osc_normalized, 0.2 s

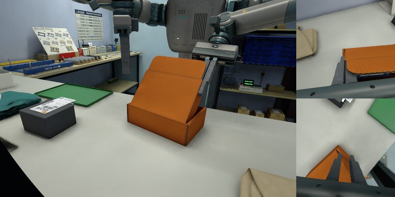R 595 -124 191, -5 0 -100, -90 -43 4, 23. L 591 126 148, 66 -16 -73, -18 -98 4, 2. Base. Camera 1093 171 311, -86 -36 -37, -40 92 2

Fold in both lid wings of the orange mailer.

[0.127, 0.135, -0.109, -0.016, 0.279, -0.385, 0.13, 0.001, 0.002, -0.001, 0.000, 0.000, 0.000, 1.00, 0.000, 0.000, 0.000]
